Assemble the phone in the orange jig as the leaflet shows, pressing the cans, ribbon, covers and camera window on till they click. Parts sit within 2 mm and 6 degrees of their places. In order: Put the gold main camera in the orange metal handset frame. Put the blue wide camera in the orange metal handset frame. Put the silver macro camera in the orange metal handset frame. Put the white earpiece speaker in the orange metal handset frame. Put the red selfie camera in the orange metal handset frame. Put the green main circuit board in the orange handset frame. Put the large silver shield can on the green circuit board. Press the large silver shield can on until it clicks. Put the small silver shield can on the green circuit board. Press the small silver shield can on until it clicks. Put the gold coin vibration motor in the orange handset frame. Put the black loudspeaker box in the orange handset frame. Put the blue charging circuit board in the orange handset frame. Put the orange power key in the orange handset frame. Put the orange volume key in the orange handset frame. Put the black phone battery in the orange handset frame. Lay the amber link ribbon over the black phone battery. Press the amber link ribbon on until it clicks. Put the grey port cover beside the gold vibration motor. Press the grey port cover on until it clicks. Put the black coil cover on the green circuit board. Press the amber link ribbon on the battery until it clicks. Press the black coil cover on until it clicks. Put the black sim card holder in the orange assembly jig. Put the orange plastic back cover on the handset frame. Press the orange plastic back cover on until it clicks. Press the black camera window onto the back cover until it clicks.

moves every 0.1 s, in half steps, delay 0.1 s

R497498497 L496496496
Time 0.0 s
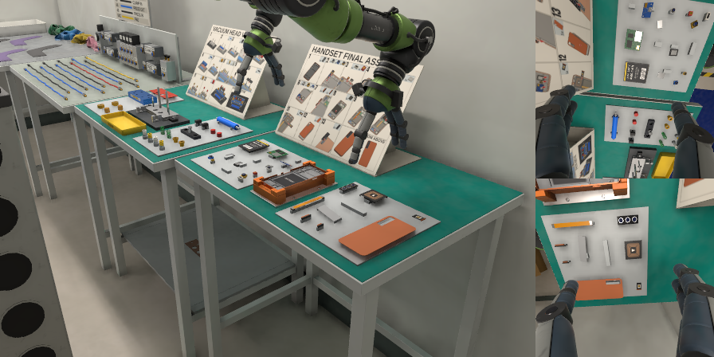C526 R560596486500600500579500561126t500425646i512574647m488574647e510510447 L495586584499600500421500438126t500575645i512426647m488426647e447500542

R504498501501504496500 L499500499503496497500
R514496508507510490500 L501506501507492496500
R522496509508524483500 L507508510512480490500
R520496505509540478500 L513504515518468487500
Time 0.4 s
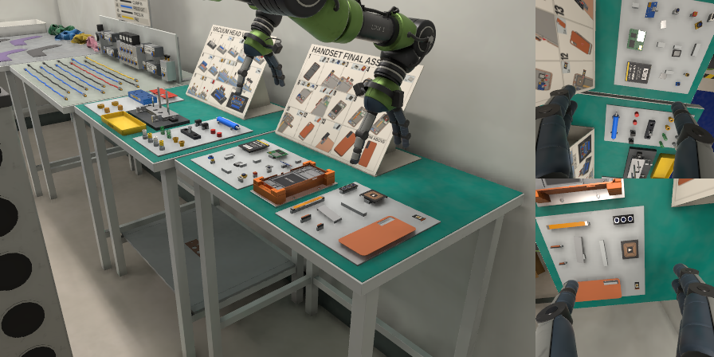C526 R562596487503600502581497559126t500425646i512574647m488574647e510510447 L496587585501600502423502436126t500575645i512426647m488426647e447501542

R510498493508552480500 L513500515519458485500
R498498482507558484500 L505498510518454487500
R488498472507562487500 L496496502514450488500
R481498471507564490500 L490496496512448490500
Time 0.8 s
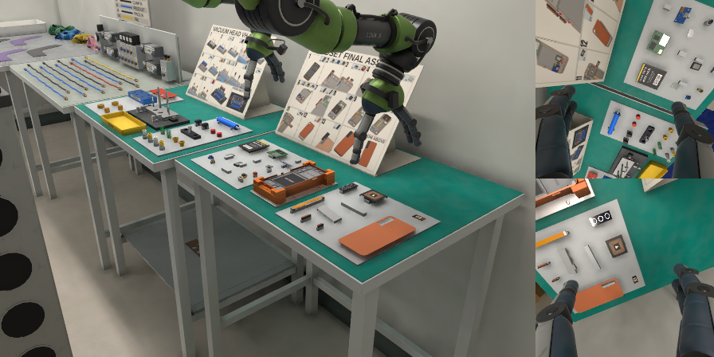C526 R564596486515599503593485532126t500425646i512574647m488574647e505517441 L498587587507599514441515421126t500575645i512426647m488426647e442507539

R473498470505564491500 L487496491510448490500
R466498469505564494500 L484498488508448488500
R455500463507564498500 L481498482507448487500
R445500459507564501500 L478498477504448487500
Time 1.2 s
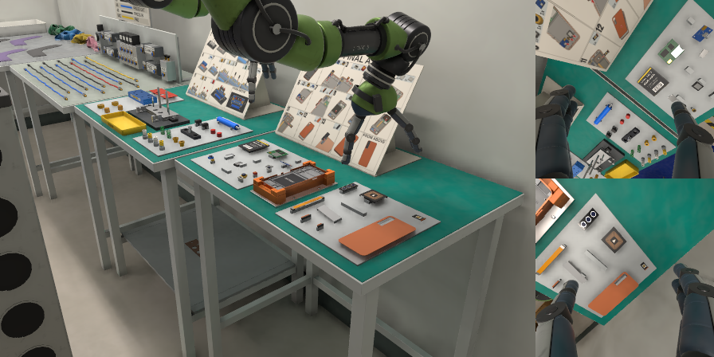C526 R560596481520598499598480495126t500425646i512574647m488574647e496525433 L496587586507597522469523408126t500575645i512426647m488426647e435515534

R433498457509564505500 L472498468501448490500
R425494457507564510500 L468498461498448490500
R421486459508564512500 L463498455495448490500
R421476465508562515500 L459498448491450492500
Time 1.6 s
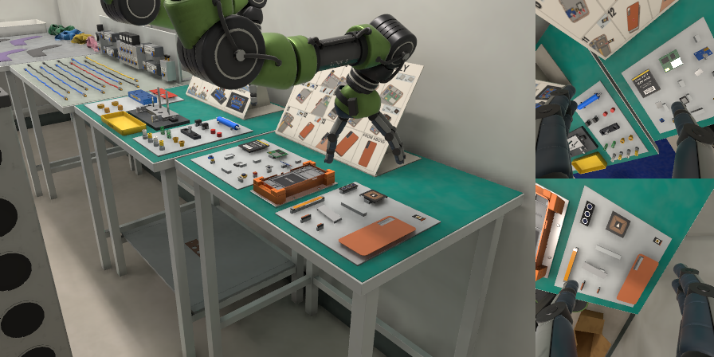C526 R549596474516599496590484458126t500425646i512574647m488574647e484532423 L492587581506597524499525403126t500575645i512426647m488426647e426523527

R421466470509558517500 L454498441488450492500
R423460474511556518500 L448500432487450493500
R431464480509548517500 L444500423483452495500
R446470485506536514500 L439500413479452496500
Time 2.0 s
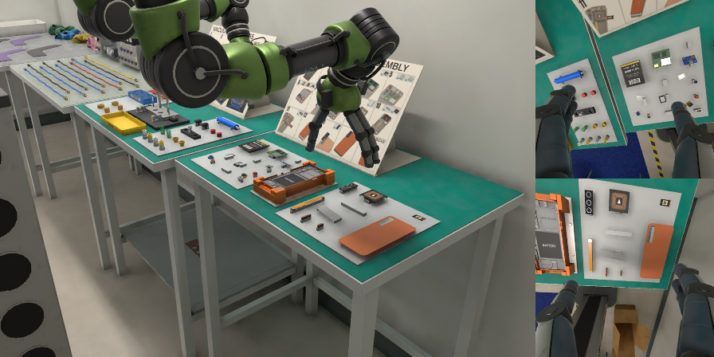C526 R536590470505600498571495430126t500425646i512574647m488574647e472536415 L484587571504598520529518406126t500575645i512426647m488426647e416530518

R464480491505520510500 L436500405477454498500
L431502398476456499500
R493496499501504501500 L439502407477462501500
L449500425480472501500
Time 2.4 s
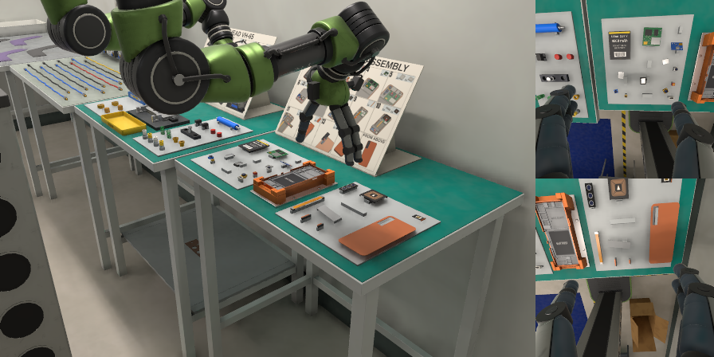C526 R530587468500600500562500422126t500425646i512574647m488574647e466537411 L473587555501600507553506416126t500575645i512426647m488426647e403535507

L469498452487484502500
L482498475493492502500
hold
L497500497
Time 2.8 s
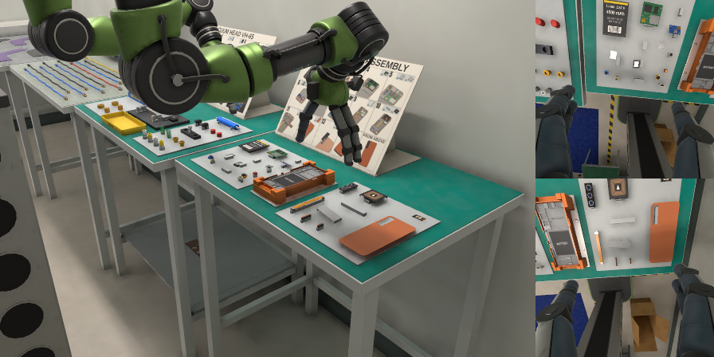C526 R530587468500600500561500421126t500425646i512574647m488574647e466537411 L468587547500600500562500421126t500575645i512426647m488426647e396537500

L499500499
R499498499
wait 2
R497498497 L497498497
hold
R498498496
hold
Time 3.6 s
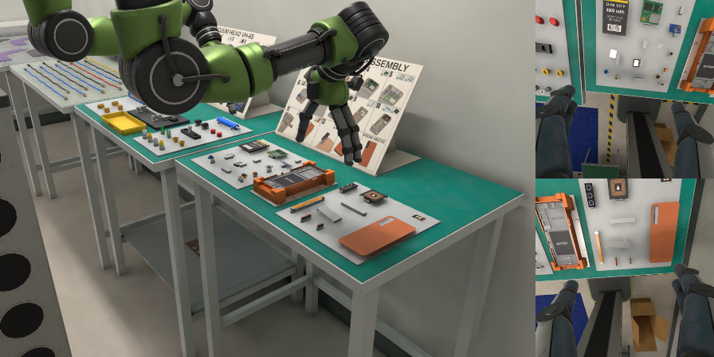C526 R530587468500600500562500421126t500425646i512574647m488574647e466537411 L468587547500600500562500421126t500575645i512426647m488426647e396537500

hold
hold
B501500500
B509498499
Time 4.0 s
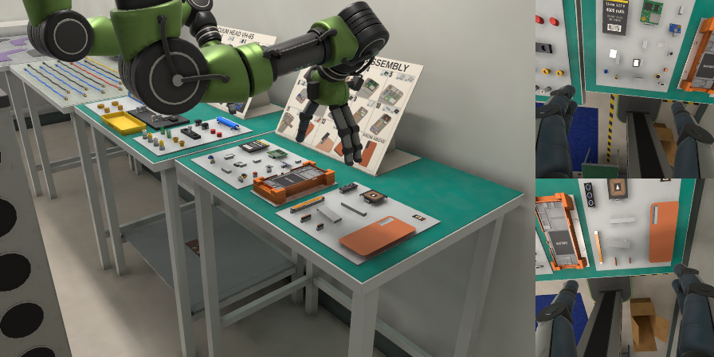C526 R530587468500600500562500421126t500425646i512574647m488574647e466537411 L468587547500600500562500421126t500575645i512426647m488426647e396537500

B522494496
B533490494
B538489494
B535491495
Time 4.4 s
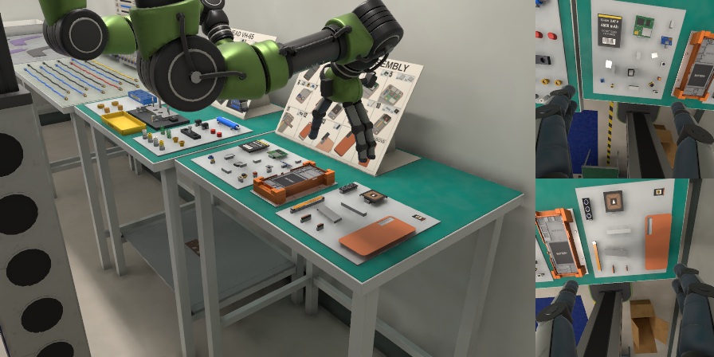C526 R539586470501600500561500420126t500425646i512574647m488574647e474537414 L478587550500600500561500421126t500575645i512426647m488426647e405537503

B525493496
hold
hold
L480492493
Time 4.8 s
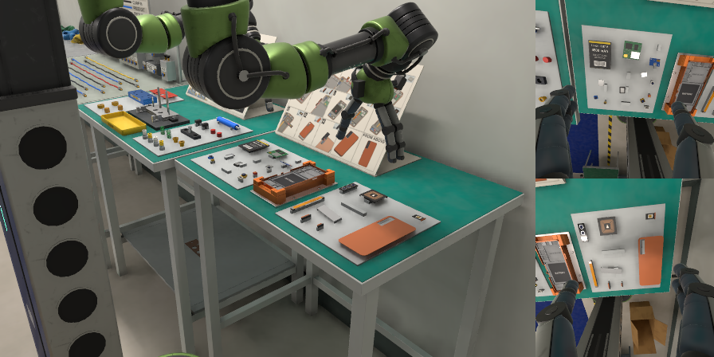C526 R551588473499600500560500420126t500425646i512574647m488574647e484537417 L491588553499600500560501420126t500575645i512426647m488426647e416537507

hold
hold
hold
hold
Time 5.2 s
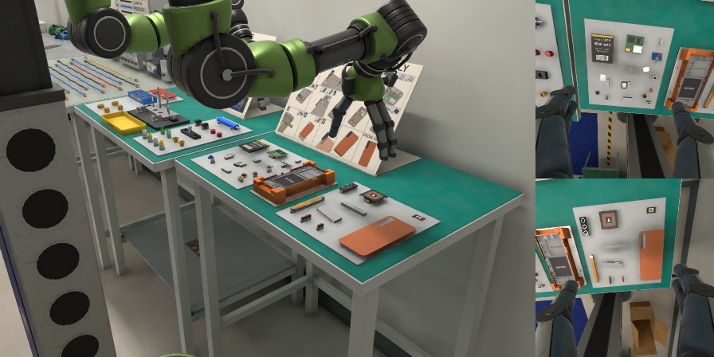C526 R548587472501600500560500420126t500425646i512574647m488574647e483537417 L487587552500600500560500420126t500575645i512426647m488426647e415537507

hold
R493496496
hold
hold
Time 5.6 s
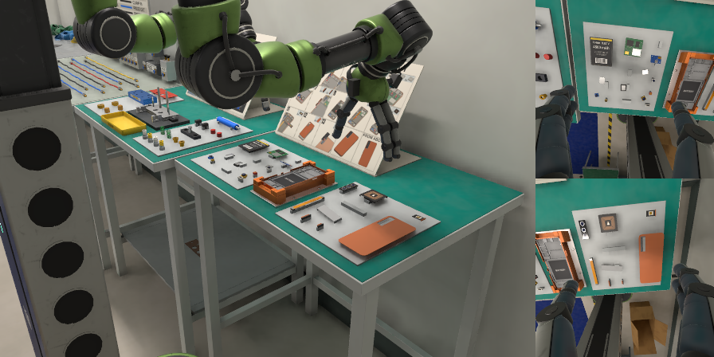C526 R549587473500600500560500420126t500425646i512574647m488574647e483537417 L489587553499600500560500420126t500575645i512426647m488426647e416537507

hold
hold
hold
R499508499e500510500 L499508499e500510500
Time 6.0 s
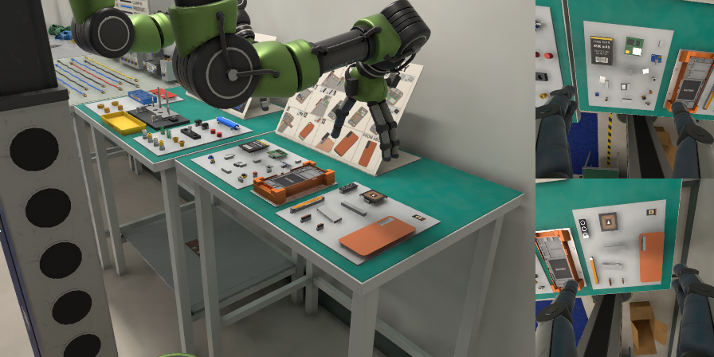C526 R549587473500600500560500420126t500425646i512574647m488574647e483537417 L489587553500600500560500420126t500575645i512426647m488426647e416537507

R496522496e500524500 L496522496e500524500
R496542496e500540500 L496542496e500540500
R497558497e501548501 L497558497e501548501
R500560500e501552501 L499560499e501552501
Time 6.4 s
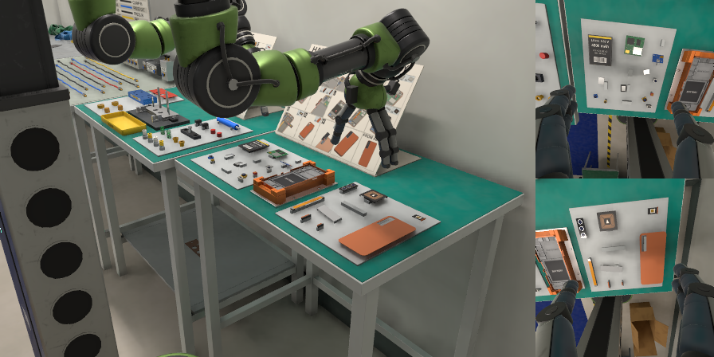C526 R548592473500600500560500420126t500425646i512574647m488574647e483540417 L488592553500600500560500420126t500575645i512426647m488426647e415540507

R500556500e501552501 L500556500e501552501
R500552500e501552501 L500552500e501552501
R499552499e500552500 L499552499e501552501
R497548497e500552500 L497548500e501552501
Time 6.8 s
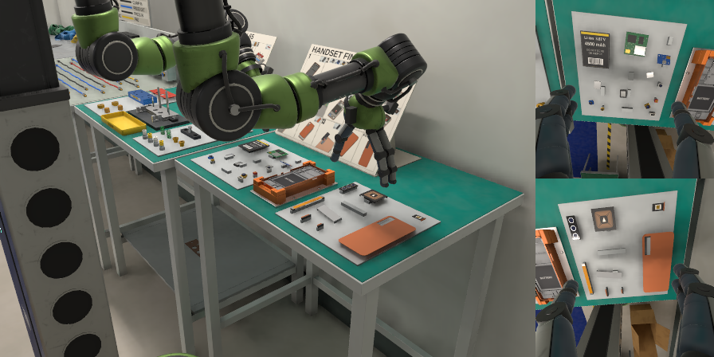C526 R549601473500600500560500420126t500425646i512574647m488574647e483549417 L488601553500600500560500420126t500575645i512426647m488426647e415549507

R497534497e501550501 L497534500e501550501
hold
L499506499
hold
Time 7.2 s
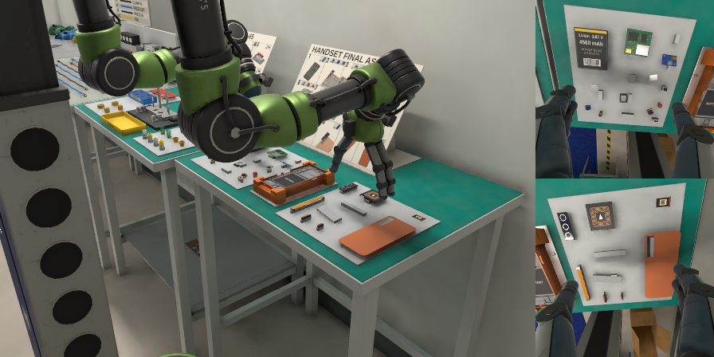C526 R548607473500600500560500420126t500425646i512574647m488574647e483557417 L488607553500600500560500420126t500575645i512426647m488426647e416557507

hold
L499500499
hold
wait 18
Rt500502500i500498500m500498500 L485510489503500503500
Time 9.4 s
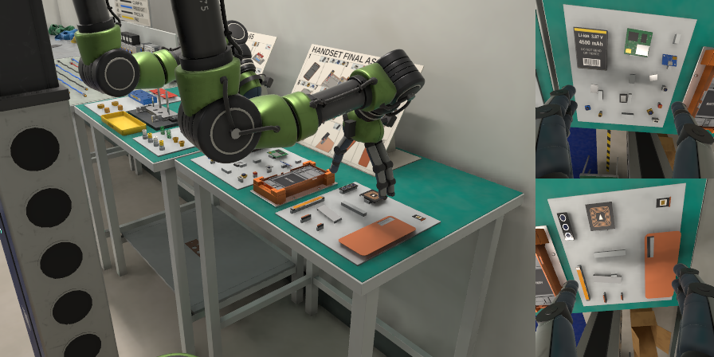C526 R549607473500600500560500420126t500425646i512574647m488574647e483557417 L488607553500600500560500420126t500575645i512426647m488426647e416557507

Rt500511500i500489500m500489500 L471524479507500504500
Rt500512500i500488500m500488500 L445550462513500509500
Rt500511499i500489499m500489499 L428566449518500513500
Rt500510499i500490499m500490499 L429564450518500513500
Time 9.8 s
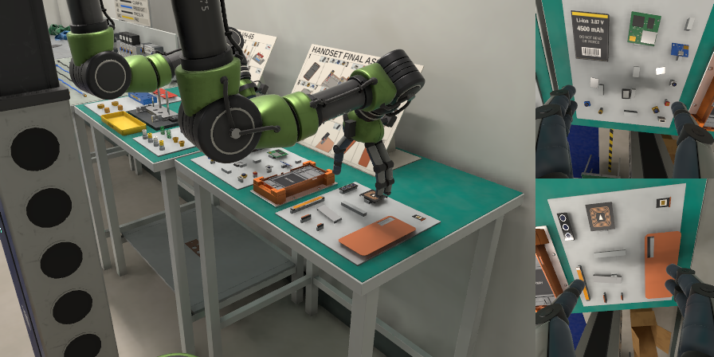C526 R549607473500600500560500420110t500436646i512563647m488563647e483557417 L483613549496600505560506420126t500575645i512426647m488426647e412558504

Rt500511500i500489500m500489500 L442550459513500509500
Rt500512500i500488500m500488500 L466530478509500505500
Rt500513499i500487498m500487498
Rt500512495i500488494m500488494
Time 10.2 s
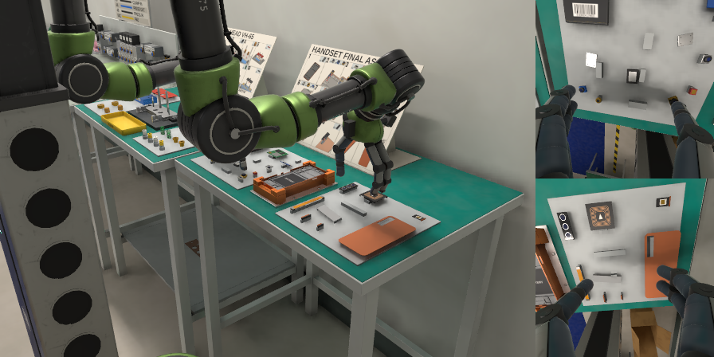C526 R548607472500600500560500420084t500449645i512550647m488550647e483557417 L474621543491599512559515421126t500575645i512426647m488426647e403557496

Rt500512489i500487488m500487488
Rt500513485i500487486m500487486
Rt500512489i500489490m500489490 L497498497
Rt500511494i500490495m500490495
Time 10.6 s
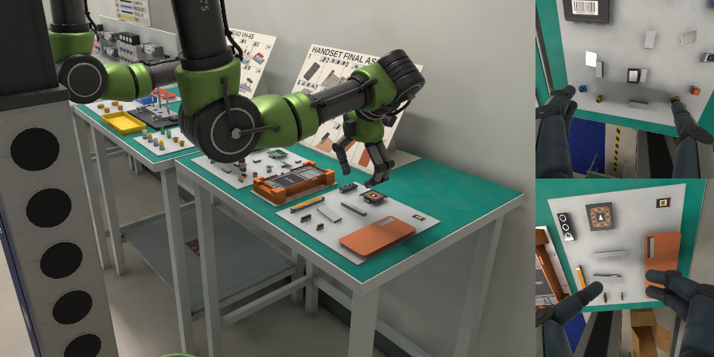C526 R549607473500600500560500420050t500465633i512532633m488532633e483557417 L474621543490599513559516421126t500575645i512426647m488426647e402557495

Rt500510498i500491499m500491499
Rt500512499i500487499m500487499
Rt500513500i500488500m500488500
Rt500503499i500498499m500498499
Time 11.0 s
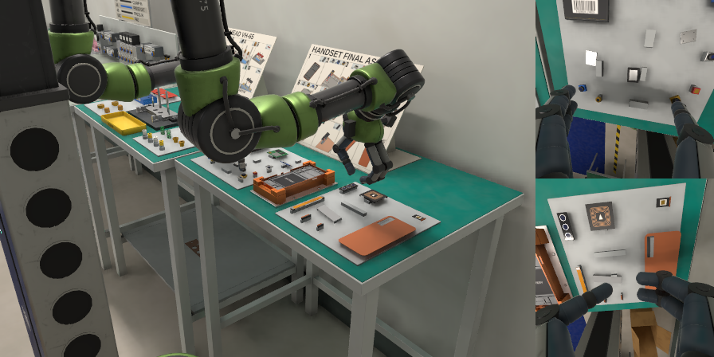C526 R549607473500600500560500420024t500479630i512520631m488520631e483557417 L473621543490599513559516421126t500575645i512426647m488426647e402557495

Rt500507497i500495498m500495498
Rt500502499i500499499m500499499
Rt500507497i500494498m500494498
Rt500509495i500492497m500492497
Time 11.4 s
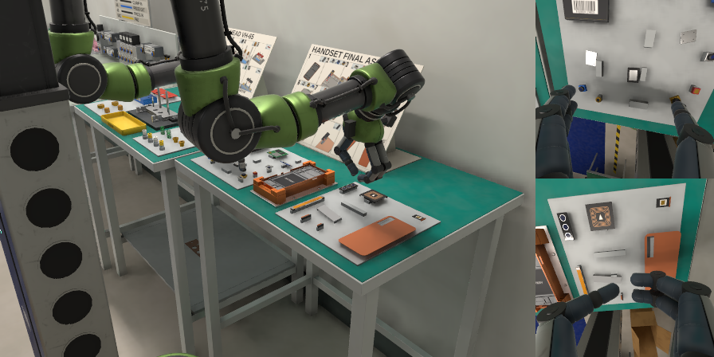C526 R549607473500600500560500420013t500485628i512515629m488515629e483557417 L473621543490599513559516421126t500575645i512426647m488426647e402557495

Rt500498501i500501501m500501501
Rt500501501i500499501m500499501 L500502500
Rt500496505i500502503m500502503 L501508499
Rt500498502 L500512500
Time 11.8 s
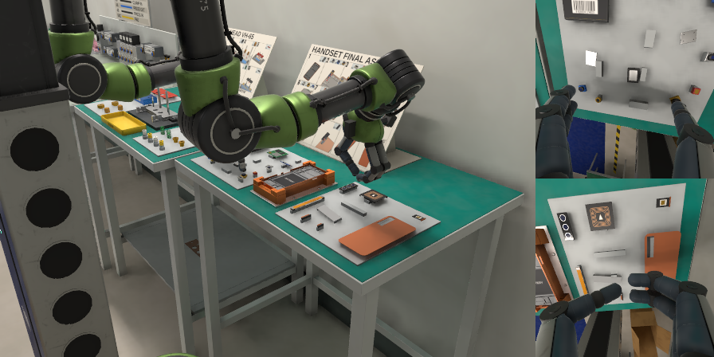C526 R549607473500600500560500420007t500488627i512512629m488512629e483557417 L474621543490599513559516421126t500575645i512426647m488426647e402557495

Ri500501501m500501501 L499512499
hold
hold
hold
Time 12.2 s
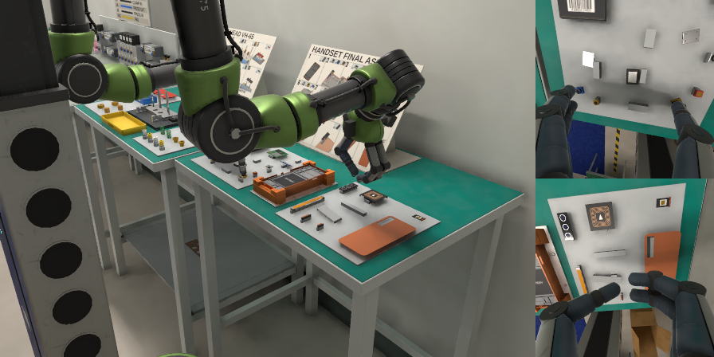C526 R549607473500600500560500420010t500486629i512513631m488513631e483557417 L474623543491599512559516421126t500575645i512426647m488426647e402557495

L496502502
L495500503
L491500508
L489500512
L489500512
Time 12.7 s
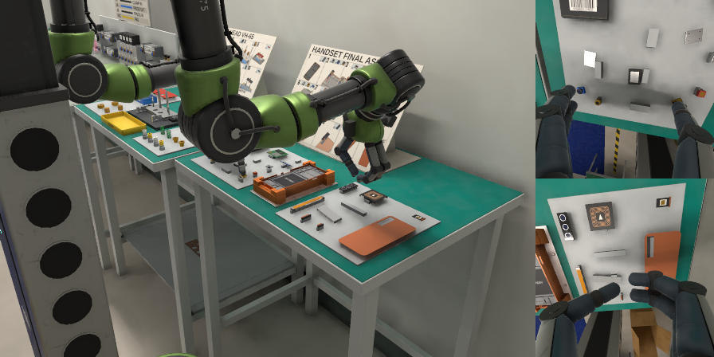C526 R549607473500600500560500420010t500486629i512513631m488513631e483557417 L473623544491599512559515421126t500576645i512426647m488426647e402557495

L492500509
L495500506t500499501
hold
L497496500t500498501
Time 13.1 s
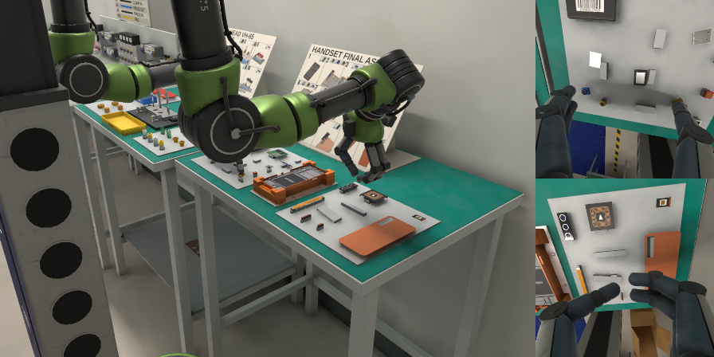C526 R549607473500600500560500420010t500486629i512513631m488513631e483557417 L472623545491599512559515421126t500576645i512426647m488426647e403557495

L497490500
L499480499
L500474497
L508470488t500501499
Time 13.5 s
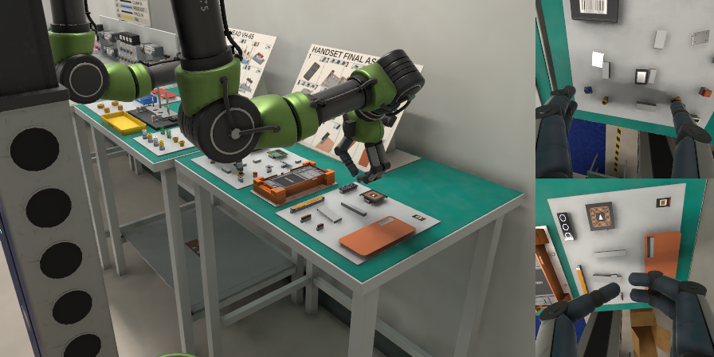C526 R549607473500600500560500420010t500486629i512513631m488513631e483557417 L472621546491599512559516421126t500574646i512426647m488426647e402557495

L513474479
L512482481
hold
hold
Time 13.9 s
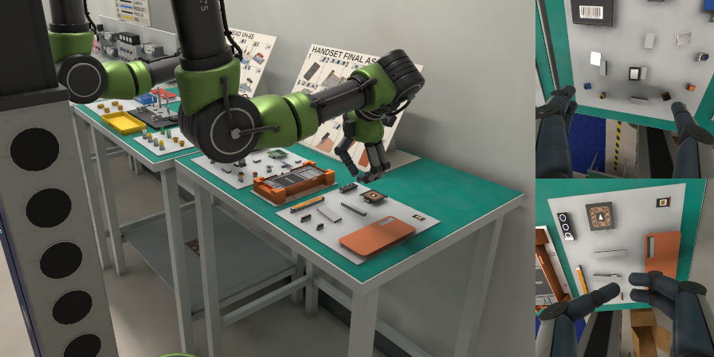C526 R549607473500600500560500420010t500486629i512513631m488513631e483557417 L474618543490599513559516421126t500575645i512426647m488426647e402557495

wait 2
L500498497499498499500t500491500i500509500m500509500
L503500494499494499500t500487500i500512500m500512500
L504500490499486499500t500488500i500511500m500511500
L506502487497480497500t500488500i500511500m500511500
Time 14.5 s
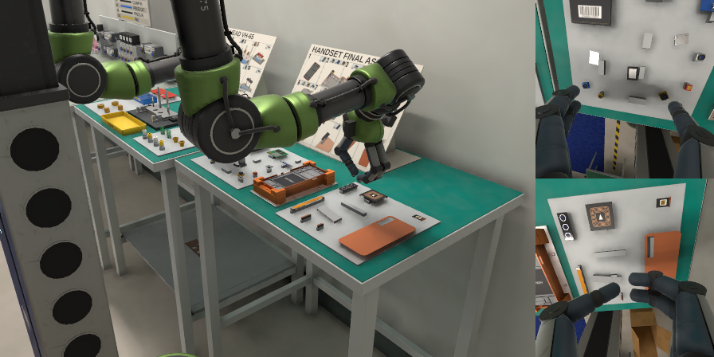C526 R549607473500600500560500420010t500486629i512513631m488513631e483557417 L474617543491599512560515422117t500568646i512434647m488434647e402557495

L508502483496476496500t500488500i500511500m500511500
L509502481496472496500t500488500i500511500m500511500
L509502481497472495500t500488500i500511500m500511500
L509504481497472495500t500488495i500511497m500511497
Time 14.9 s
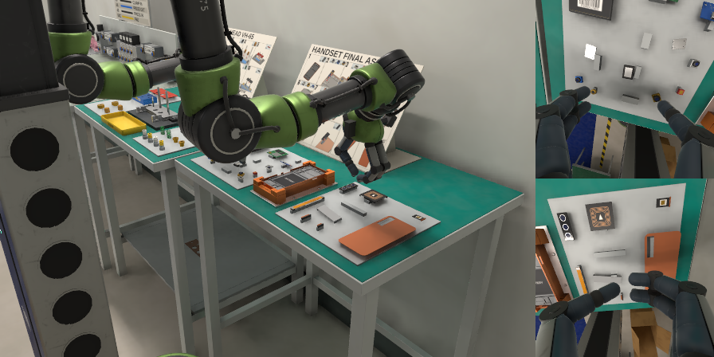C526 R549607473500600500560500420010t500486629i512513631m488513631e483557417 L475618540491599509569513429093t500555646i512445647m488445647e400557494

L509504481497472495500t500488490i500511493m500511493
L510502482497472495500t500487485i500512487m500512487
L509502481497472495500t500489488i500512486m500512486
L509504481497472495500t500489493i500511491m500511491
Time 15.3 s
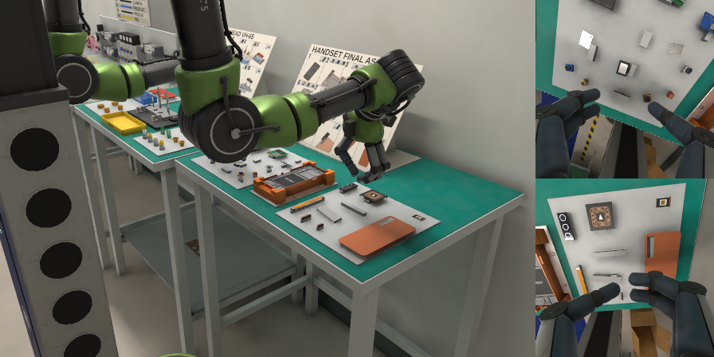C526 R549607473500600500560500420010t500486629i512513631m488513631e483557417 L477619537492600505581509442059t500537637i512462640m488462640e398557493

L509504481497472495500t500490498i500511496m500511496
L509502481497472495500t500489499i500510499m500510499
L509502481498472496500t500487499i500513499m500513499
L509504481500472494500t500498499i500502499m500502499
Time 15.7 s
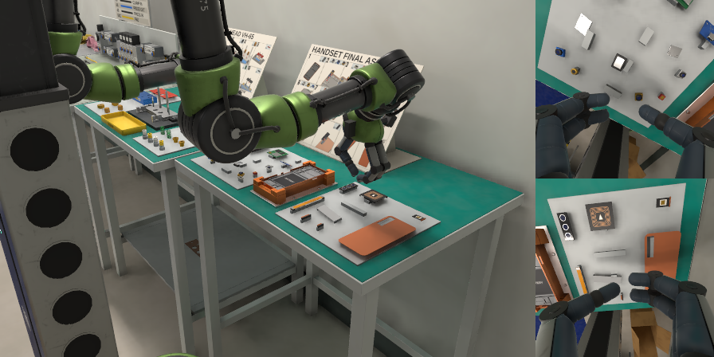C526 R549607473500600500560500420010t500486629i512513631m488513631e483557417 L479619534494600503589507455036t500526630i512474631m488474631e395556492

L509510481500472494500t500494497i500505498m500505498
L509516481498470493500t500496500i500505500m500505500
L509530481498472493500t500496501i500504501m500504501
L508540483500474494500i500504501m500504501
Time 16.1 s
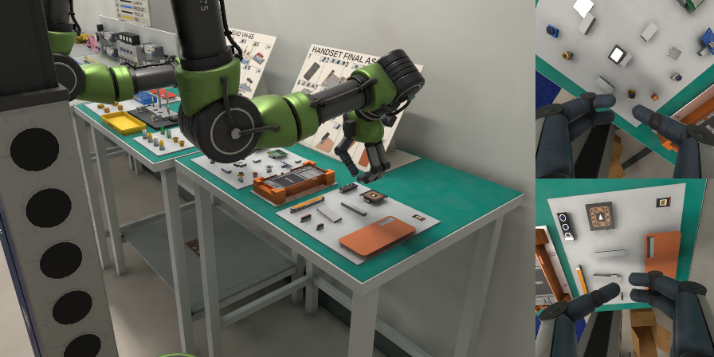C526 R549607473500600500560500420010t500486629i512513631m488513631e483557417 L481621531497600501596503472017t500517628i512482630m488482630e392556491

L505538486500480494500t500496498i500503498m500503498
L504528490500486497500t500499500i500502500m500502500
L501516493500492497500
hold
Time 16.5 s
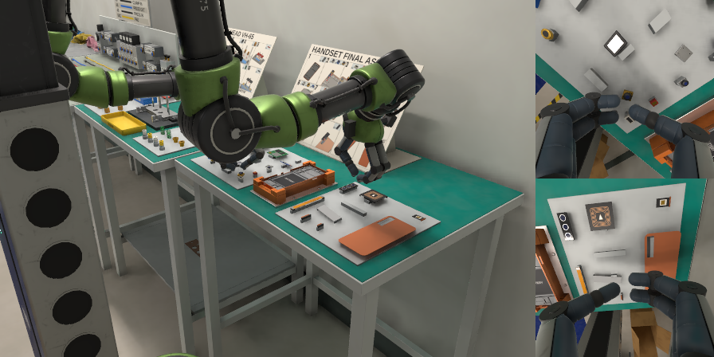C526 R549607473500600500560500420010t500486629i512513631m488513631e483557417 L482626529499600500599501484011t500514628i512486630m488486630e390555491

L499502499t500501501
hold
hold
hold
hold
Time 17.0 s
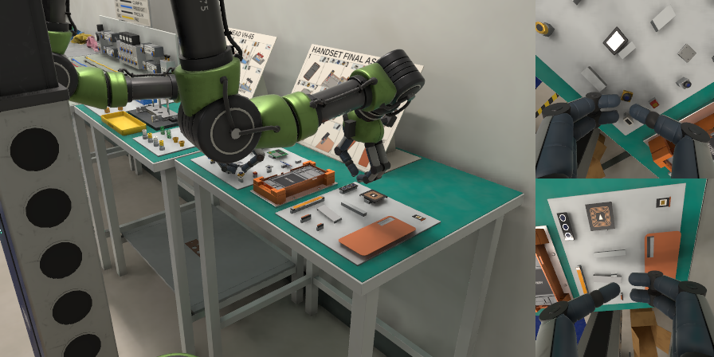C526 R549607473500600500560500420010t500486629i512513631m488513631e483557417 L483628528500600500599500486011t500514630i512486631m488486631e390555491

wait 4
L499504499
L499510499500502500500
L499514499
L499512499500504500500
L499510499
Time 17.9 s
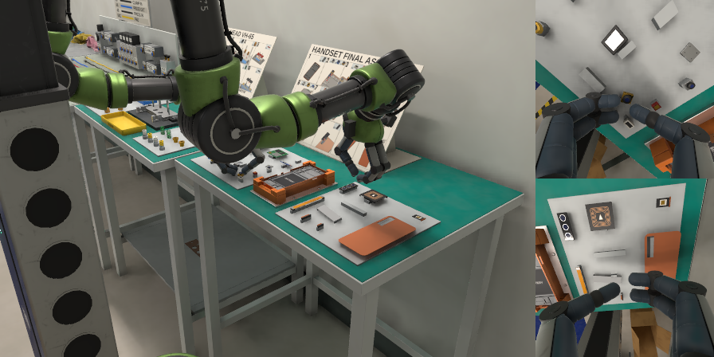C526 R549607473500600500560500420010t500486629i512513631m488513631e483557417 L483630528500600500599500485011t500514630i512486631m488486631e390555491

L499508499
hold
hold
hold
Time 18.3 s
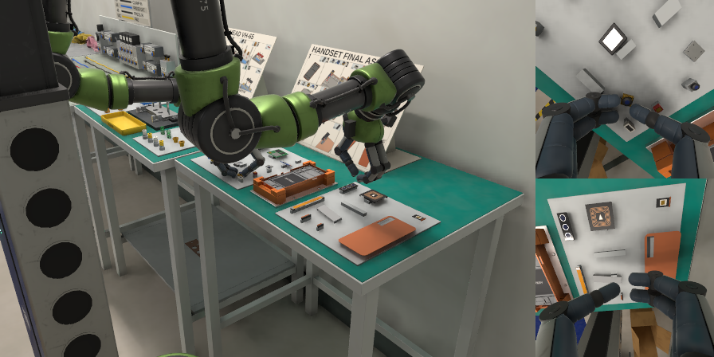C526 R549607473500600500560500420010t500486629i512513631m488513631e483557417 L482631528500600500599500484011t500514630i512486631m488486631e391555491

hold
hold
hold
L499498501
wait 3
L499500499
hold
hold
Lt500495500i500505500m500505500
hold
Lt500495500i500505500m500505500
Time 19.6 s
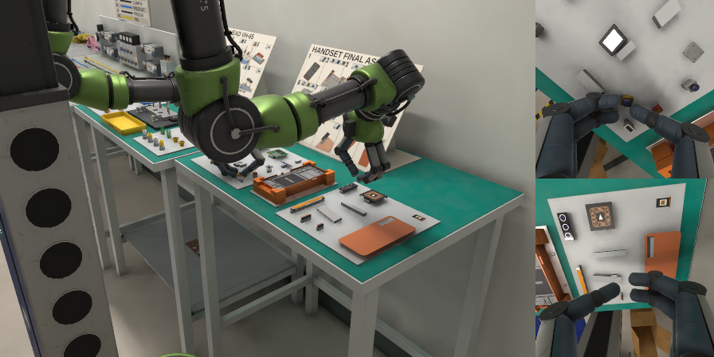C526 R549607473500600500560500420010t500486629i512513631m488513631e483557417 L483631528500600500599500484011t500514630i512486631m488486631e391555491

Lt500500499i500500499m500505500
Lt500501500m500505500
Lt500497498i500503498m500501499
L499500499t500497499
